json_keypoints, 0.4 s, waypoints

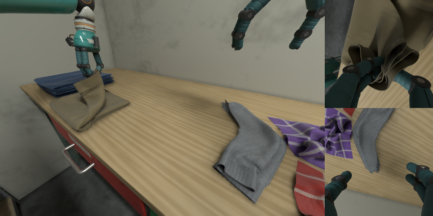R 559 33 1060, 16 7 -98, -42 91 0, 99, tips 0 -59 145, 12 58 147, -12 57 147. L 393 524 944, -18 -6 -98, 92 34 -20, 0, tips 0 17 145, 12 2 145, -12 1 146. Base. Head 35 30. Camera 182 52 1061, 71 50 -50, 57 -82 0
{"right": {"points": [540.1, 23.8, 1178.1, 584.3, -21.4, 1059.9, 533.5, 86.7, 1059.9], "thumb": [0.0, -58.9, 145.4], "index": [11.5, 57.6, 146.7], "middle": [-11.5, 57.4, 146.7]}, "left": {"points": [415.3, 531.9, 1061.5, 402.4, 527.6, 941.9, 384.0, 520.9, 945.8], "thumb": [0.0, 17.3, 145.2], "index": [11.5, 1.8, 145.5], "middle": [-11.5, 1.3, 145.7]}, "base": [0.0, 0.0, 0.000], "head": [0.610, 0.523]}

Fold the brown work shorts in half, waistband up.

{"right": {"points": [540.0, 23.6, 1178.2, 584.1, -21.5, 1060.0, 533.4, 86.6, 1060.1], "thumb": [0.0, -59.3, 145.3], "index": [11.5, 58.0, 146.7], "middle": [-11.5, 57.8, 146.6]}, "left": {"points": [438.8, 529.9, 1037.1, 419.0, 523.8, 918.5, 400.8, 517.2, 923.6], "thumb": [0.0, -14.2, 127.5], "index": [11.5, 23.7, 131.5], "middle": [-11.5, 23.4, 131.7]}}
